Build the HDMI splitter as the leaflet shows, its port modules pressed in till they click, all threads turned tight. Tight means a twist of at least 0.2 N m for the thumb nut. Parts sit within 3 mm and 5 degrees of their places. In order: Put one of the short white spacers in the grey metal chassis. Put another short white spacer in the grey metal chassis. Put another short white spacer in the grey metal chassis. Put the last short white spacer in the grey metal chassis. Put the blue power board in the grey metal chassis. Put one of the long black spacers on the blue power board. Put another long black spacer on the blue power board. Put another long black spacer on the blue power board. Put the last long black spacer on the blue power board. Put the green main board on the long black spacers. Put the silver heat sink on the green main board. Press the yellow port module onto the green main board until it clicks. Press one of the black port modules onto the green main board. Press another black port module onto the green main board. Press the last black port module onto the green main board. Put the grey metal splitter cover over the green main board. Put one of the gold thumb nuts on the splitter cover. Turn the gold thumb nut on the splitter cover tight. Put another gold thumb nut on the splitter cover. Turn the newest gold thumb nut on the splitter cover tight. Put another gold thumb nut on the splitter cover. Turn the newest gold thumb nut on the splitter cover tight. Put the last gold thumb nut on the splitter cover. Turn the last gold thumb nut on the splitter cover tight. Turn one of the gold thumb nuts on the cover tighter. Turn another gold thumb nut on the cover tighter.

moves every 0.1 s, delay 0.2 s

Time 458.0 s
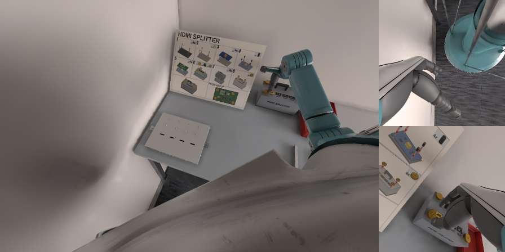C557 R596622385500600500543500590020t515522625i515573626m507544574e596588292 L450705193531570436528429435096t515512623i521394624m504394625e451596166 E474557

R499503500500505500500
R499507500500509500500
R499511501500510500500
R500513501500508499500
R499513500500505499500
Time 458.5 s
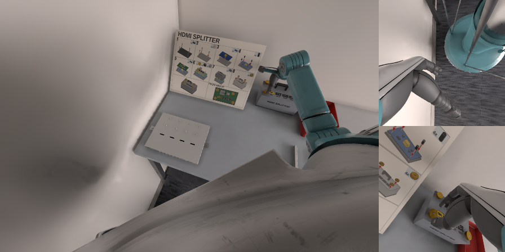C557 R596623385500600500547500588020t515522625i515573626m507544574e594589292 L450705193531570436528429435096t515512623i521394624m504394625e451596166 E474557

R499511500
R500506500
hold
hold
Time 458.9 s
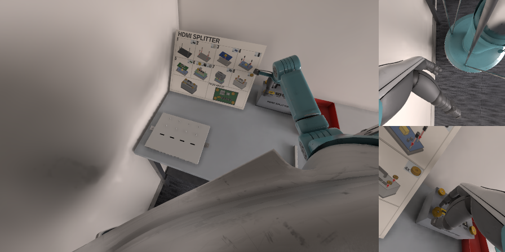C557 R596628385501600500556500583020t515522625i515573626m507544574e591591293 L450705193531570436528429435096t515512623i521394624m504394625e451596166 E474557

hold
hold
R500500501501500501500
hold
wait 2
